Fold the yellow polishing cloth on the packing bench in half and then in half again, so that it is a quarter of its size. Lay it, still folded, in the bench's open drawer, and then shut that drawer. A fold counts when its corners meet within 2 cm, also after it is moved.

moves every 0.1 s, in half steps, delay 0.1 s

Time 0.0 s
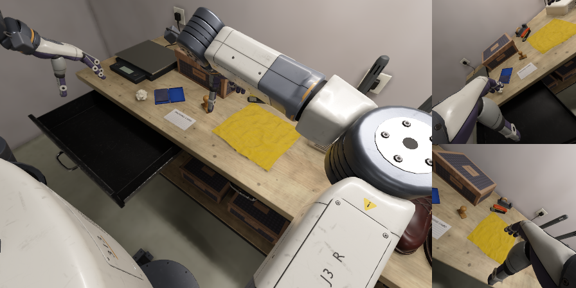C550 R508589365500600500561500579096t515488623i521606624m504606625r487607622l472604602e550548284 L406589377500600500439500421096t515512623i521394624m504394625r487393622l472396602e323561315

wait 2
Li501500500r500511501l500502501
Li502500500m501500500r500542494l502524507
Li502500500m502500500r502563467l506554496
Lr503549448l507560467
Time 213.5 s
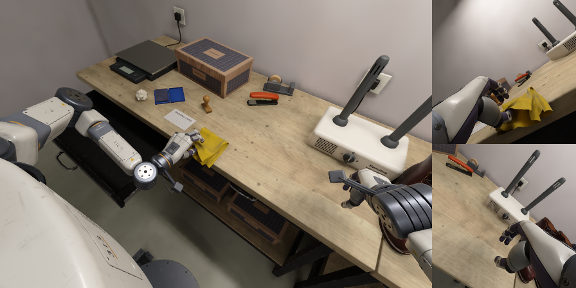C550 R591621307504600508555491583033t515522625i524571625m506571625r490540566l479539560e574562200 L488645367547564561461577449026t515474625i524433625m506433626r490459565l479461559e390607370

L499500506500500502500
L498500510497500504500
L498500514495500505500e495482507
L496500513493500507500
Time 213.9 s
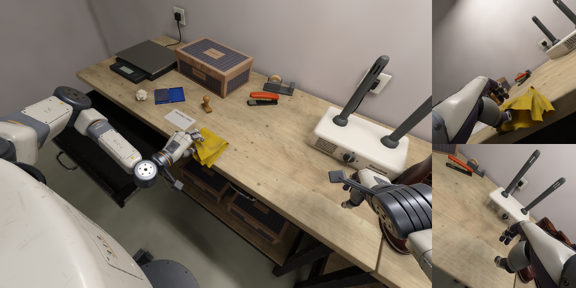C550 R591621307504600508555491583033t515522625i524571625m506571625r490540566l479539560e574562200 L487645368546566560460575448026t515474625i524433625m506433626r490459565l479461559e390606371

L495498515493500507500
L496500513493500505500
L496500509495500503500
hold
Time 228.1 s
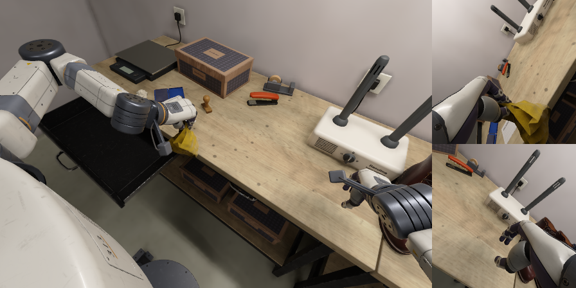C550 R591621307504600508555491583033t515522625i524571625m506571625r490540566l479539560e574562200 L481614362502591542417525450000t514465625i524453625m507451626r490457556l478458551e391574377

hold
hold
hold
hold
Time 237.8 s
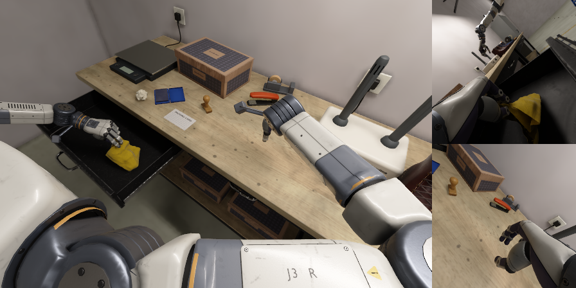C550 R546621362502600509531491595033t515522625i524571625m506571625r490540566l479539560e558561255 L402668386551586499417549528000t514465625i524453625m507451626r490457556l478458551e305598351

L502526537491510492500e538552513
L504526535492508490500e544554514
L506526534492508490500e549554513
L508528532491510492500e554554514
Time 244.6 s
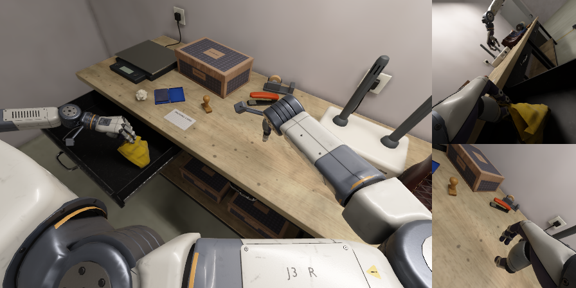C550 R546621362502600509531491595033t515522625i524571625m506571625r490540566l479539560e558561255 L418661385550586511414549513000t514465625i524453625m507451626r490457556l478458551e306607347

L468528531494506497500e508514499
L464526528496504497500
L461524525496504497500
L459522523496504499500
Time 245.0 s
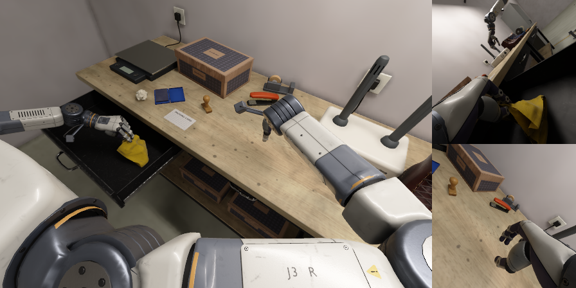C550 R546621362502600509531491595033t515522625i524571625m506571625r490540566l479539560e558561255 L412667392553585506416552515000t514465625i524453625m507451626r490457556l478458551e308611346

L458520521496504499500
L458520521496504497500
L460520517496504497500
L465516516496504497500
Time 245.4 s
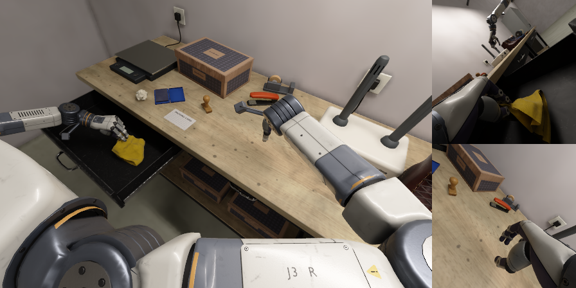C550 R546621362502600509531491595033t515522625i524571625m506571625r490540566l479539560e558561255 L403671396554584502417553516000t514465625i524453625m507451626r490457556l478458551e309613346

L478510510
hold
hold
hold
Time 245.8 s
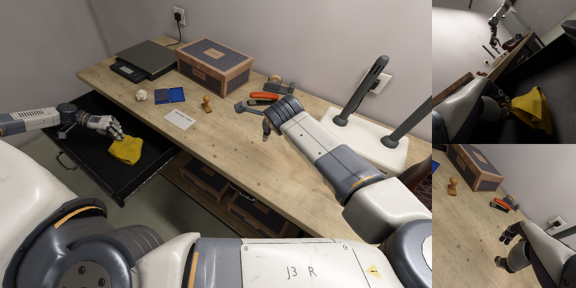C550 R546621362502600509531491595033t515522625i524571625m506571625r490540566l479539560e558561255 L398673398556583499418555516000t514465625i524453625m507451626r490457556l478458551e310614346

hold
L494508511498502498500
L488516524496502497500
L484522532495502495500
L484522532495504495500
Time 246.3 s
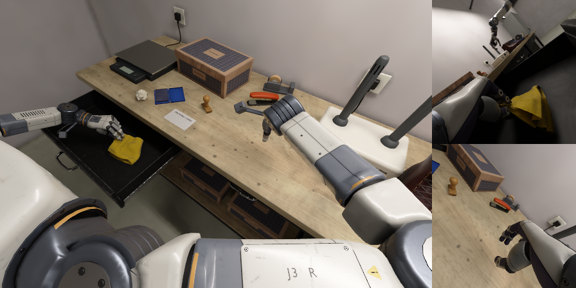C550 R546621362502600509531491595033t515522625i524571625m506571625r490540566l479539560e558561255 L397675400556583498419556516000t514465625i524453625m507451626r490457556l478458551e312616347

L482522531495504495500
L482524531495504495500
L482526531495502495500
L485526530495502495500
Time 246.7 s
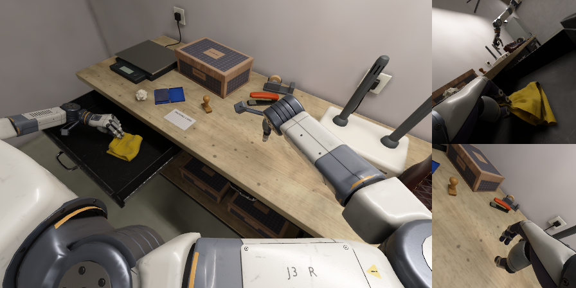C550 R546621362502600509531491595033t515522625i524571625m506571625r490540566l479539560e558561255 L393679407560580493422560516000t514465625i524453625m507451626r490457556l478458551e319621351

L485526528495504495500
L486524524495504495500
L489522518497502495500
L491518515496502497500
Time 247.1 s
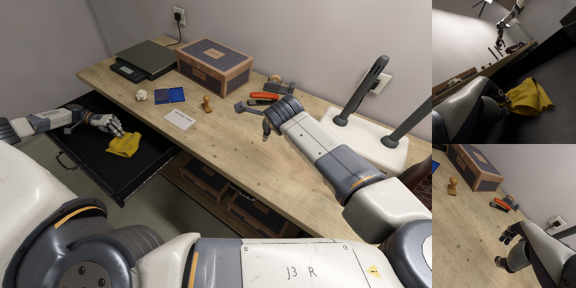C550 R546621362502600509531491595033t515522625i524571625m506571625r490540566l479539560e558561255 L390684413563577489425564516000t514465625i524453625m507452626r490457556l478458551e330625356

L497510508
hold
L500500500500500500500
hold
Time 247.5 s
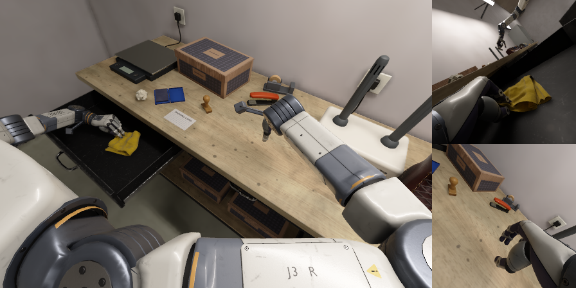C550 R546621362502600509531491595033t515522625i524571625m506571625r490540566l479539560e558561255 L389687414564576487426565515000t514465625i524453625m507451626r490457556l478458551e337625360

L500500500
Lt502488497i499503499m499504497r499500501l500501501
L500498500t501498498i501490502m500493499r499501502l501502502
L502496498t501509499i502482501m500482499r500502505l500501504
L504496499t500514499i500480500m500479500r500502508l501501505
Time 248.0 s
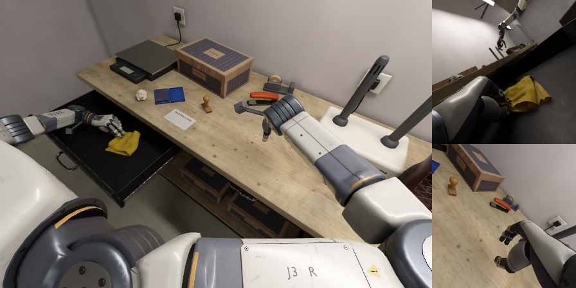C550 R546621362502600509531491595033t515522625i524571625m506571625r490540566l479539560e558561255 L389687414564576487426565515000t515464625i524451625m507449626r490457557l478459552e337625360

L502496500i500485499
L495494503500500502500t500507500i499491499r500501505l500500502
L484496507501500506500t500505501r500500502l500500502
L471496513502500511500t500504501r500500501
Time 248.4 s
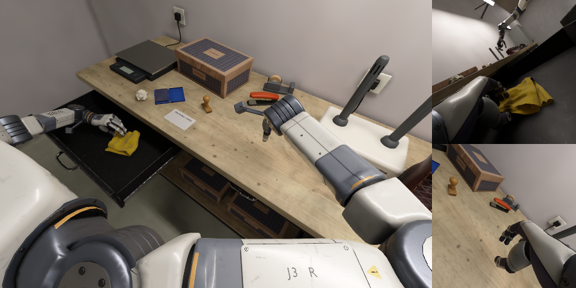C550 R546621362502600509531491595033t515522625i524571625m506571625r490540566l479539560e558561255 L389686414564576487426565515031t515475624i524430626m507429626r490459565l478460557e336625359

L467494516503498515500
L471492513503496517500l501500501
L478482510503494519500t501500500
L487470506503490519500t500499500l500501501
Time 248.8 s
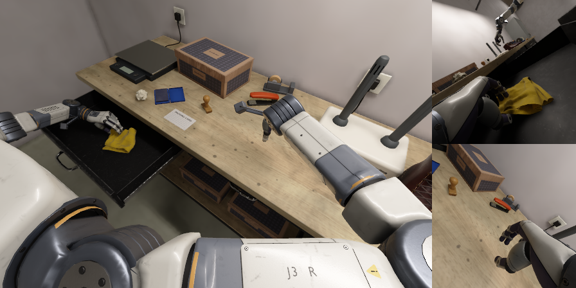C550 R546621362502600509531491595033t515522625i524571625m506571625r490540566l479539560e558561255 L383685417556582489419557515035t515479625i524429625m507428626r490459566l478460558e331622360

L496458499505486519500l500501501
L506452491504482521500t500499500
L509460481502482523500
L508478467500484522500
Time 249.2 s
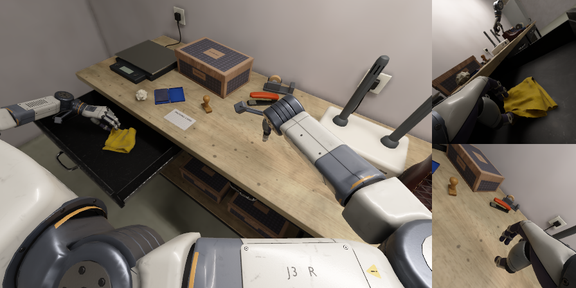C550 R546621362502600509531491595033t515522625i524571625m506571625r490540566l479539560e558561255 L381677418544590496411544508034t515478625i524429625m507428626r490460566l478461560e317615354

L516494458498482524500
L530504459499480528500
L541508467499482528500
L545508478500484524500e499476514
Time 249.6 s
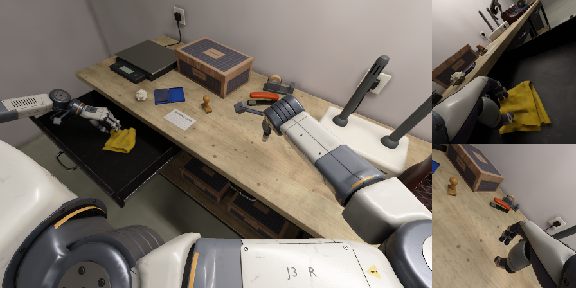C550 R546621362502600509531491595033t515522625i524571625m506571625r490540566l479539560e558561255 L384675410526596500404526496034t515478625i524429625m507428626r490460566l478461560e307606349

L535506488499488516500
hold
L504502499500498502500
hold
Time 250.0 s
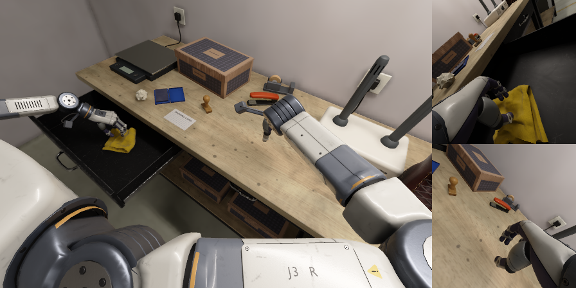C550 R546621362502600509531491595033t515522625i524571625m506571625r490540566l479539560e558561255 L390677407514599502402514487034t515478625i524429625m507428626r490460566l478461560e307603351

L500500500
L498500502500500498500t500505500i500495500m500495500
L490498508499504492500
L481498517501506486500
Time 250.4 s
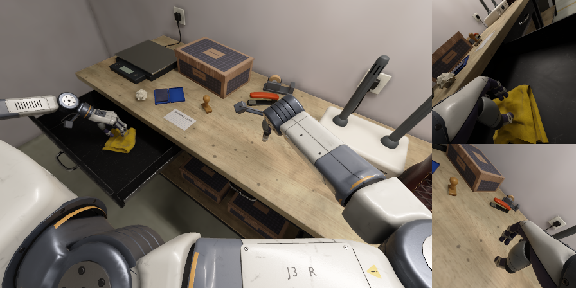C550 R546621362502600509531491595033t515522625i524571625m506571625r490540566l479539560e558561255 L390677407514599502402514487036t515479625i524428625m507427626r490460566l478461560e307603351

L469498527500510478500
L461498534499514471500
L457496537500516467500
L458496539500516465500
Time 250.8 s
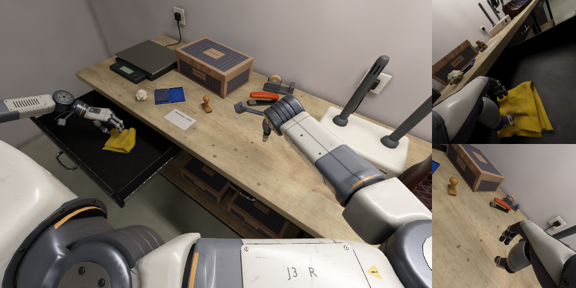C550 R546621362502600509531491595033t515522625i524571625m506571625r490540566l479539560e558561255 L385676412528596500404528494044t515483625i524424625m507424626r490460566l478461560e309607350

L458498539500516465500
L461502538502516468500
L471518527501514474500
L485534518500512478500
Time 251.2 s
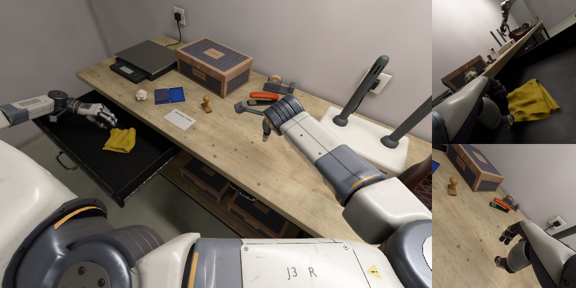C550 R546621362502600509531491595033t515522625i524571625m506571625r490540566l479539560e558561255 L377675420551586496414552505044t515483625i524424625m507424626r490460566l478461560e318616354

L496540509499510484500
L508538503499506492500
L514532501
L519522497
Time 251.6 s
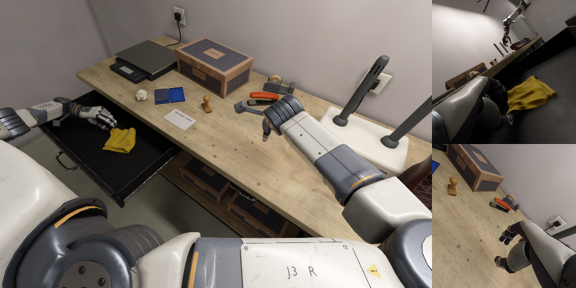C550 R546621362502600509531491595033t515522625i524571625m506571625r490540566l479539560e558561255 L376682422562578492423563510044t515483625i524424625m507424626r490460566l478461560e336621363

L521510496
L521504496
L519502497
hold
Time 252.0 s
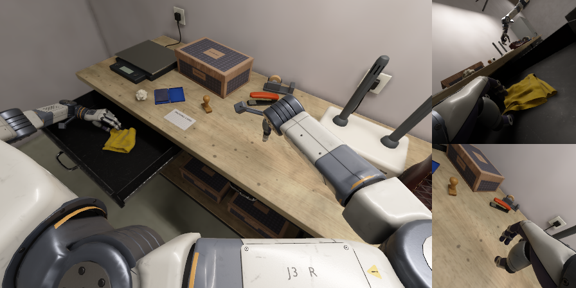C550 R546621362502600509531491595033t515522625i524571625m506571625r490540566l479539560e558561255 L380684422561578492422562510043t515482624i524424625m507424626r490460566l478461560e339622363

hold
hold
L506498499
L511496498
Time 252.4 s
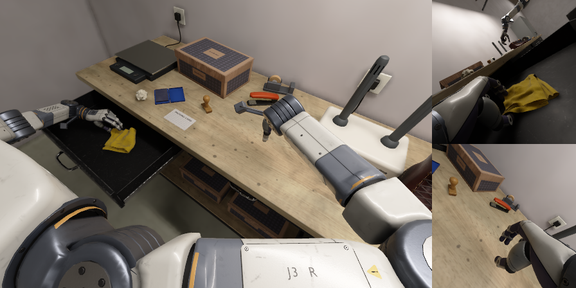C550 R546621362502600509531491595033t515522625i524571625m506571625r490540566l479539560e558561255 L382685421561579492422562510043t515482624i524424625m507424626r490460566l478461560e338623362

L511494496
L509494494499504496500
L508492491499506494500
L508490489499508496500
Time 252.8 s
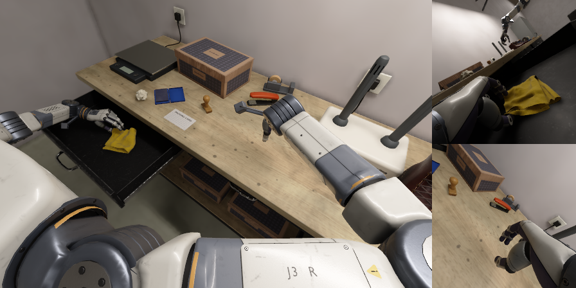C550 R546621362502600509531491595033t515522625i524571625m506571625r490540566l479539560e558561255 L384684420562578491423563511044t515483625i524424625m507424626r490460566l478461560e336623361

L505490485499510496500
L503490482499510496500e493494503
L502492480499512496500
L499492482499514496500
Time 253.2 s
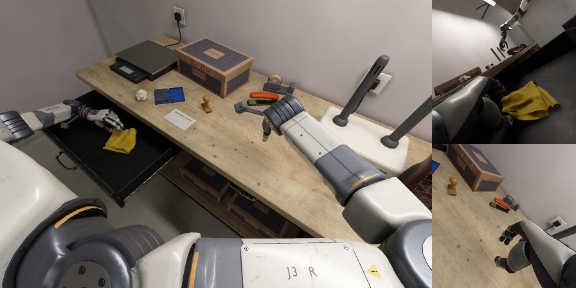C550 R546621362502600509531491595033t515522625i524571625m506571625r490540566l479539560e558561255 L385681417564576486426565515044t515483625i524424625m507424626r490460566l478461560e336623362

L501494482499514494500
L503494482499514494500
L501496484499512496500
L500496488499510496500
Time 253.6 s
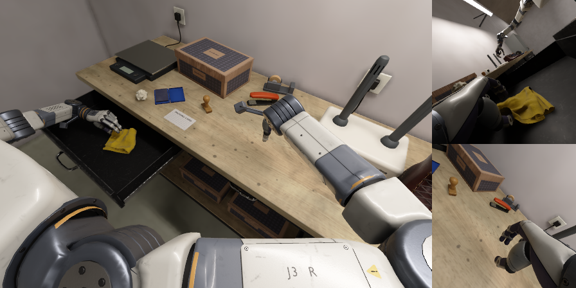C550 R546621362502600509531491595033t515522625i524571625m506571625r490540566l479539560e558561255 L385680413565573480430568522044t515483625i524424625m507424626r490460566l478461560e338622363

L499498494498506498500
hold
hold
hold
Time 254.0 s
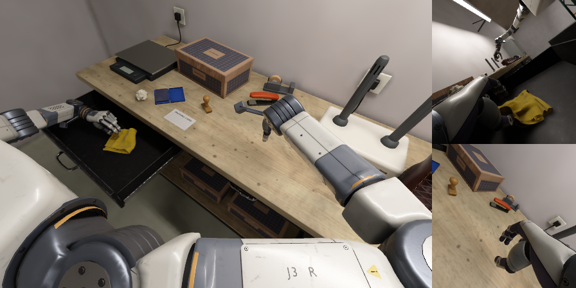C550 R546621362502600509531491595033t515522625i524571625m506571625r490540566l479539560e558561255 L385679412565572476433570525044t515483625i524424625m507424626r490460566l478461560e340622364

hold
L500502500t500488500i500510500m499512500
L498504502t500487500i500512500m499513500
L498504502t500495499i500505500m500505499
L498504502500498500500t501494499i499502500m500502499r500500499l501500499
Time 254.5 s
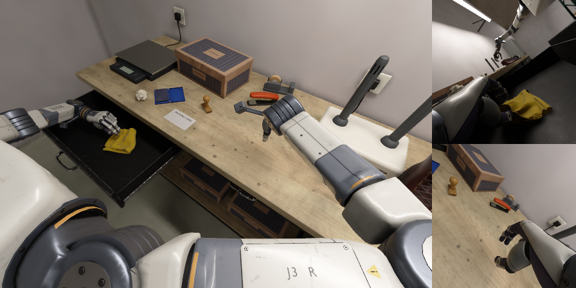C550 R546621362502600509531491595033t515522625i524571625m506571625r490540566l479539560e558561255 L385680412565572476433570525023t515472625i524434625m506434626r490460566l478461560e341622364

L498504502t500497500i500503500m500502500r500501500l501500500
L496502501500498500500t500498500i500502500m500503500r500500499
L498502502t500494499i500504499m500505499r500500497l500500498
L496504501500498500500t500499500i500501500m500501500r500500501l500499500
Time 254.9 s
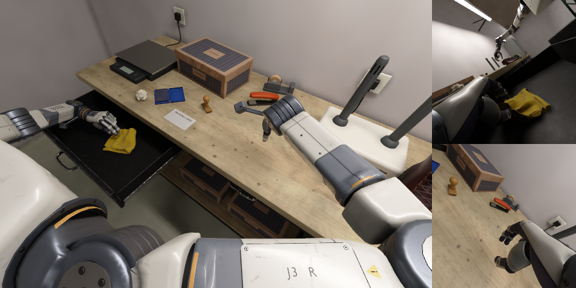C550 R546621362502600509531491595033t515522625i524571625m506571625r490540566l479539560e558561255 L384680412566572477432570524019t515469624i524436625m506436625r490460565l479461559e342622365

L498504502500498500500t500495499i499503499m500502499r500500499l500500499
L498502502500498500500t500503501i500500501m500499501r500500502l500500501
L498502502
hold
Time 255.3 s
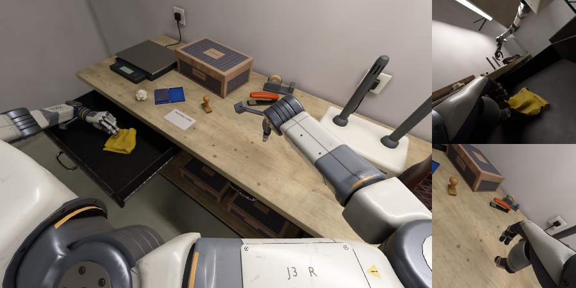C550 R546621362502600509531491595033t515522625i524571625m506571625r490540566l479539560e558561255 L384681412566572478432570523015t515467624i523437625m506438625r490460565l479461559e343622365

L500500500t500501500
hold
hold
L498502500t500495500i500506500m500506500
L498504500500498502500i500507500
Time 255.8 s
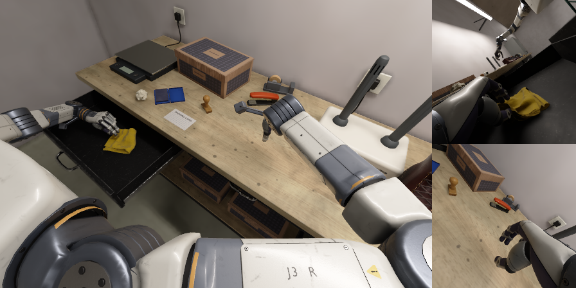C550 R546621362502600509531491595033t515522625i524571625m506571625r490540566l479539560e558561255 L384681412566572478432570523017t515469624i524437626m506437626r490460566l478461559e343622365

L498504502t500495500i500507499m500506499
L498502502500500500500t500495500i500507499m500506499
L500504502t500496500i500506500m500505500
L498504502t500495500i500505500m500505500
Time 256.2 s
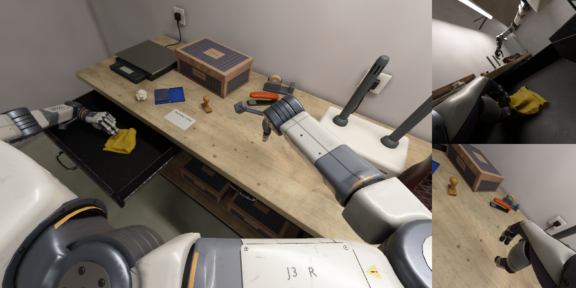C550 R546621362502600509531491595033t515522625i524571625m506571625r490540566l479539560e558561255 L383682413566572478431569523003t515463624i524446625m506445625r490460566l478461559e344622365

L498504502t500495500i500506499m500505500
L498504502t500494500m500505500
L498502502t500493499m500505499
Lt500494498i499503499m500503498
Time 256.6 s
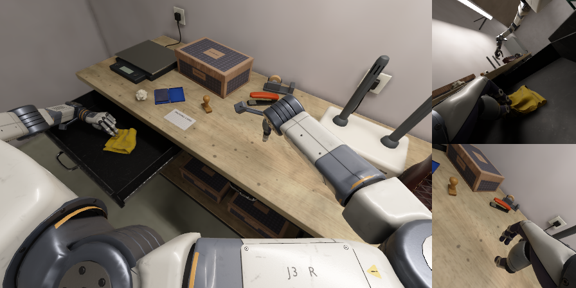C550 R546621362502600509531491595033t515522625i524571625m506571625r490540566l479539560e558561255 L383683413566572478431569523000t515461626i525451625m506449627r490460566l478461559e349621368

Lt501488496i498505498m499506497r500500498l500500499
Lt501483494i497507497m499508495r500500497l501500497
L500500500t501482494m499509495r500500497
Lr500500497l501499497
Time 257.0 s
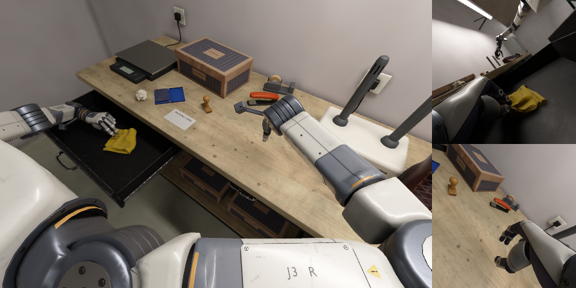C550 R546621362502600509531491595033t515522625i524571625m506571625r490540566l479539560e558561255 L383683413566572478432569523000t515461625i525452625m507449626r490460564l479461558e350621369

Lr500500497
Li497508497r500500497l500500498
L502496502500500502500r500500497l500500498e457506480
L506486501501498504500l500500498e414512460
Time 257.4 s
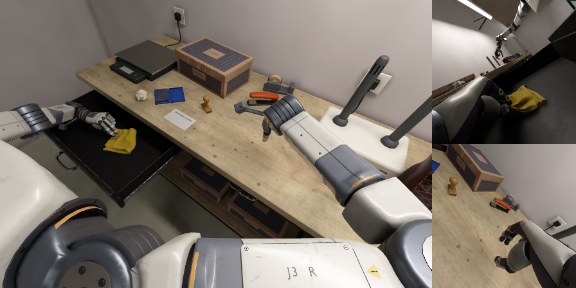C550 R546621362502600509531491595033t515522625i524571625m506571625r490540566l479539560e558561255 L383683413566572478432569523000t515460625i525452625m507449626r490460561l479460555e350621369

L505478497501496506500r500499497l500499498e412506458
L507470497503496507500l500499498
L513462496504496511500
L517456497504494513500r500499499l500499499
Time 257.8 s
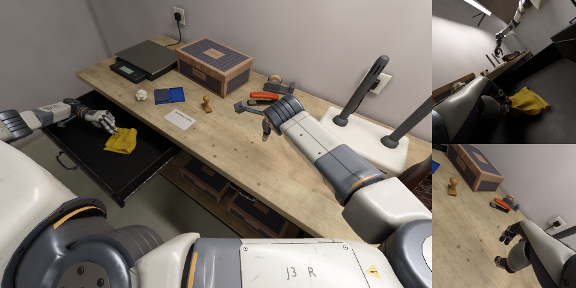C550 R545621362502600509531491595033t515522625i524571625m506571625r490540566l479539560e558561255 L384679413563575480428566522000t515460626i524452625m507449626r490459557l478459552e335622361

L515458497504494511500
L511470496503496507500r500498499
hold
hold
